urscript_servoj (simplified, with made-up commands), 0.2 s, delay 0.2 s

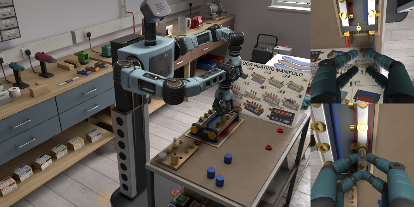R joints 84 4 -84 80 -98 95 -106, 451 59 137, 0 0 -100, 100 2 0, 10, tips 18 -13 130, 19 13 130, -19 6 128, -19 -5 127. L joints 112 72 -97 122 -77 98 -135, 392 280 230, 0 0 -100, -100 8 0, 15, tips 19 15 131, 19 -16 131, -19 -15 131, -19 16 131. Torso joints 738. Base. Camera 996 -1211 889, -54 71 -46, 80 60 -2
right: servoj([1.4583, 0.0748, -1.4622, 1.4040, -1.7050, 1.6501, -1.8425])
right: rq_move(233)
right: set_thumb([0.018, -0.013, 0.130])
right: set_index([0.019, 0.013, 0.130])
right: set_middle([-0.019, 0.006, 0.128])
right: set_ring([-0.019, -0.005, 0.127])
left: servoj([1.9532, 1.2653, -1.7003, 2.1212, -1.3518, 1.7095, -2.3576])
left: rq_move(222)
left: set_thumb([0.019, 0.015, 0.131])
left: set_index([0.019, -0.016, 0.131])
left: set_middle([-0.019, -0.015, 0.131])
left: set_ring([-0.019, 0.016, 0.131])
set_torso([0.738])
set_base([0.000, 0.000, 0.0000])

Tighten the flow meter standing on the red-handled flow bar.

right: servoj([1.4227, 0.0543, -1.4283, 1.4379, -1.7370, 1.6796, -0.6659])
right: rq_move(255)
right: set_thumb([0.019, 0.001, 0.124])
right: set_index([0.019, -0.007, 0.121])
right: set_middle([-0.019, -0.007, 0.121])
right: set_ring([-0.019, 0.009, 0.121])
left: servoj([1.9528, 1.2644, -1.7007, 2.1202, -1.3523, 1.7091, -2.3577])
left: set_index([0.019, -0.015, 0.131])
left: set_middle([-0.019, -0.016, 0.131])
set_base([0.000, 0.000, -0.0006])
